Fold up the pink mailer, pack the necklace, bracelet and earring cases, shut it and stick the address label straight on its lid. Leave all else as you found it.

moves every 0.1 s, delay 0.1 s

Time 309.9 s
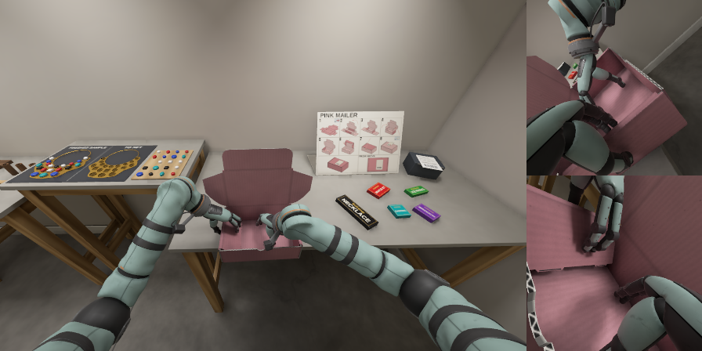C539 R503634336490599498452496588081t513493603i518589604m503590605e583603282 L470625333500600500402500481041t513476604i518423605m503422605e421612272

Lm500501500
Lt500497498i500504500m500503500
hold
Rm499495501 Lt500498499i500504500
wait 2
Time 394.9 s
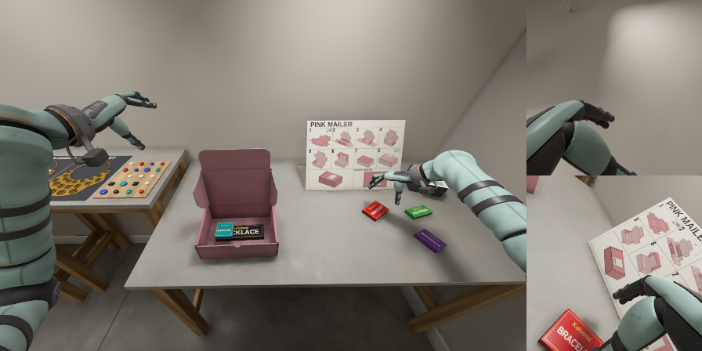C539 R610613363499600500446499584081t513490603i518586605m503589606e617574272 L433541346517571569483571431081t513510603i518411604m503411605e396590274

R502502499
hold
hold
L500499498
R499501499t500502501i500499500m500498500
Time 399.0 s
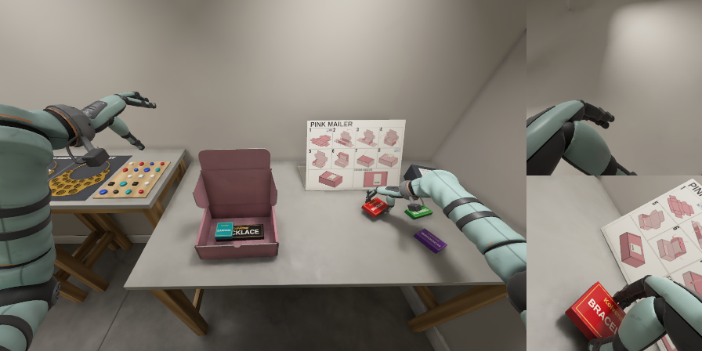C539 R606625362501600499447501585050t514510605i518574607m503572605e617580270 L433541346517571569483571431081t513510603i518411604m503411605e395590274

R442485483498503500500
R440488481499503500500
R440489478499503500500
R442490476499503500500
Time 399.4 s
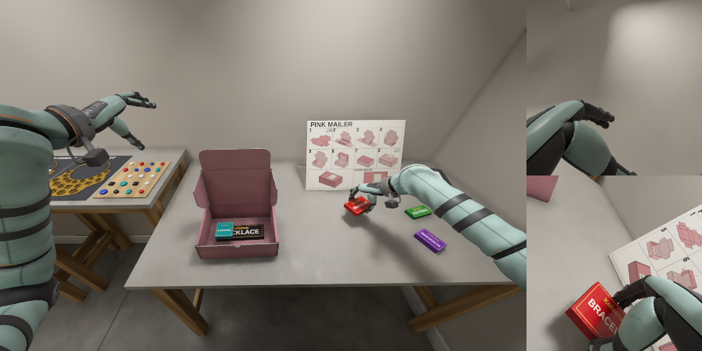C539 R584619356502600498450503587050t514510605i518574607m503572605e619579268 L433541346517571569483571431081t513510603i518411604m503411605e396590274

R443490473500503500500
R444490470500503500500
R444490469500503500500
R445490469501503500500t498517497m501486498
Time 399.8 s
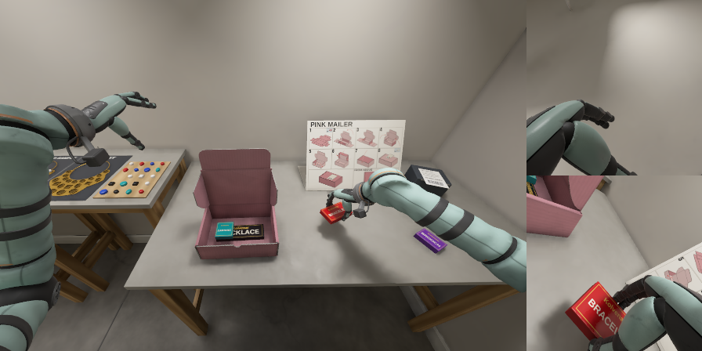C539 R559616344503600497455504589050t514510605i518574607m503572605e618578270 L433541346517571569483571431081t513510603i518411604m503411605e396590274

R445490470501503501500e479509520
R445490471501504501500e472510524
R444491473501505500500
R442491476501507500500
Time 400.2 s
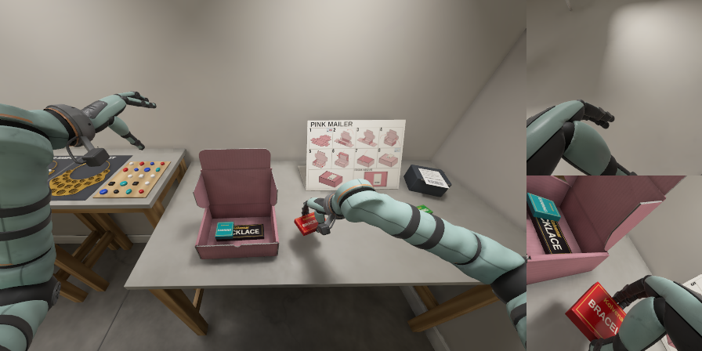C539 R532611330503600499461502592050t512510604i518574607m504572605e605582282 L433541346517571569483571431081t513510603i518411604m503411605e396590274

R440492486501509501500
R440495498501512502500
R444500514500515502500
R451507526500517502500
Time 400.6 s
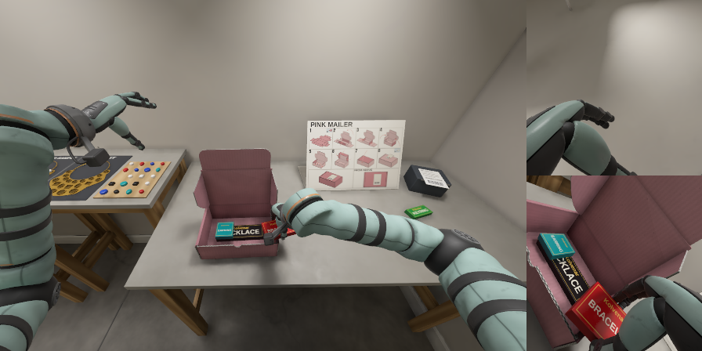C539 R506610326502600500476500597050t512510604i518574607m504572605e580582296 L433541346517571569483571431081t513510603i518411604m503411605e396590274

R465522526500514502500
R479535520500510502500
R492535511
R500528504501502502500t501517498m500486498
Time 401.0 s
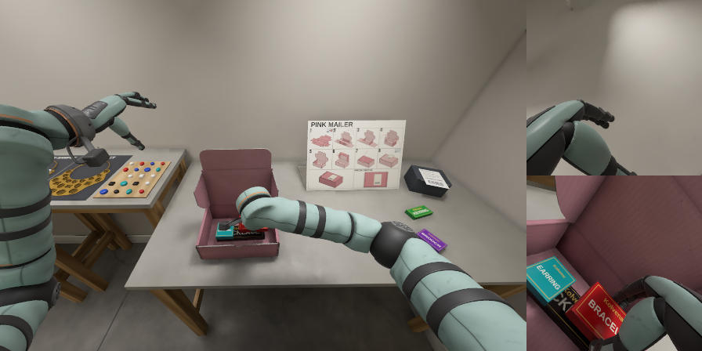C539 R492619336501600499493501600050t512510604i518574607m504572605e566585297 L433542346517571569484571431081t513510603i518411604m503411605e396590274

R503517501
R502507499
R501502499500500500500
hold
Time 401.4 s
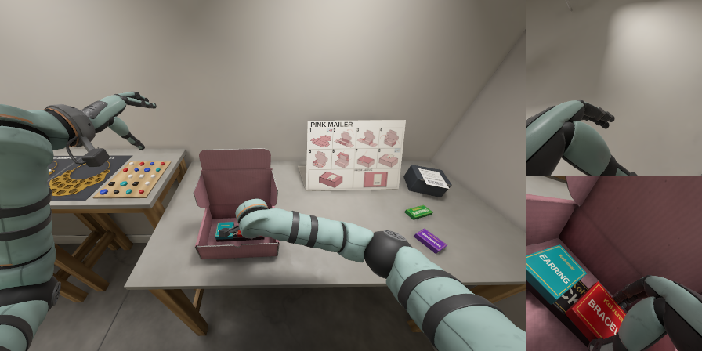C539 R491628337500600500495500600050t513510605i518574607m504572605e565589295 L433541346517571569483571431081t513510603i518411604m503411605e396590274

hold
R502498499
Rt500514498i500498500m500490498 L501498499500501500500t499493501i500503501m500502500
Rt500505500i500499500m500496500 L500499499501505499500t499488501i500508501m500508500
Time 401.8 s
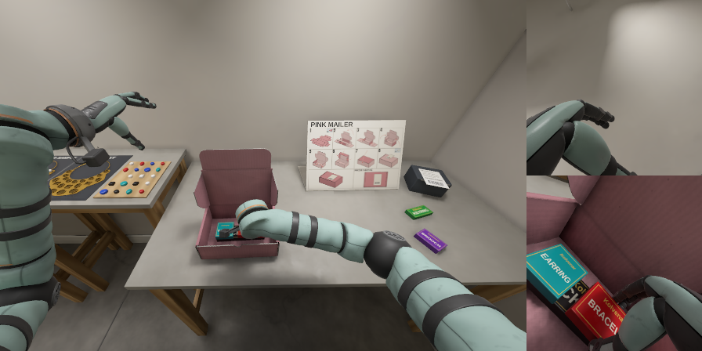C539 R491628337500600500495500600050t513510605i518574607m503572605e566589295 L433541346517571569483571431081t513510603i518411604m503411605e396590274

Rt500499500i500501500m500501500 L498500500501509498500i500512501m500512500
Rt500499500i500501500m500501500 L498501500500511498500t500495500i500509500m500512500
Rt500498500i500502500m500502500 L498501500500511498500t500496500i500505499m500505500
Rt500498500i500502500m500502500 L499503500501512497500i500499499m500503500
